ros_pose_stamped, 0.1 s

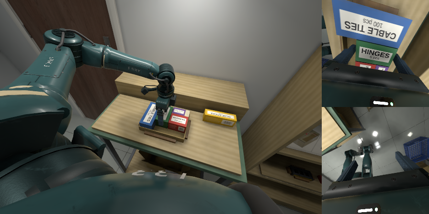R 292 -297 271, 0 0 -100, 0 -100 0, 110. L 432 246 66, 0 -1 -100, 97 26 0, 107. Base. Head 34 46. Camera 96 45 510, 58 39 -71, 56 -83 0
right_pose: {position: {x: 0.2916, y: -0.2973, z: 0.2708}, orientation: {x: -1.000, y: 0.001, z: 0.000, w: 0.000}}
right_gripper: {position: 0.1100}
left_pose: {position: {x: 0.4318, y: 0.2460, z: 0.0661}, orientation: {x: 0.608, y: 0.794, z: -0.003, w: 0.003}}
left_gripper: {position: 0.1075}
base: {forward: 0.0000, left: 0.0000, turn_left: 0.000}
head: {pan: 0.589, tilt: 0.796}

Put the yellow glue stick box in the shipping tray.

right_pose: {position: {x: 0.2917, y: -0.2973, z: 0.2709}, orientation: {x: -1.000, y: 0.001, z: 0.000, w: 0.000}}
left_pose: {position: {x: 0.4329, y: 0.2443, z: 0.0831}, orientation: {x: 0.608, y: 0.794, z: -0.003, w: 0.004}}
base: {forward: -0.0001, left: 0.0002, turn_left: 0.000}
head: {pan: 0.586, tilt: 0.796}
